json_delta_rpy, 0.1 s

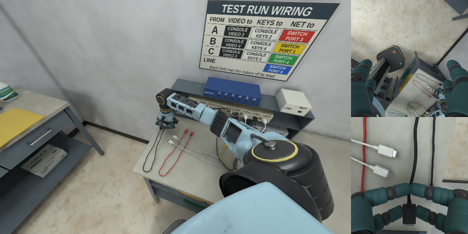R 546 -319 55, -1 2 -100, 81 59 0, 0, tips 19 -5 109, 19 7 109, -19 14 108, -19 -15 108. L 500 277 574, 0 0 -100, 91 -43 0, 112, tips 19 66 131, 19 -66 131, -19 -66 131, -19 66 131. Base. Head -38 45. Camera 118 -51 646, 56 -44 -71, -62 -79 0

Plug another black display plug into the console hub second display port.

{"right": {"position": {"x": -6.6, "y": -2.0, "z": 21.3}, "rotation": {"roll": -0.2, "pitch": -0.3, "yaw": -0.3}}}
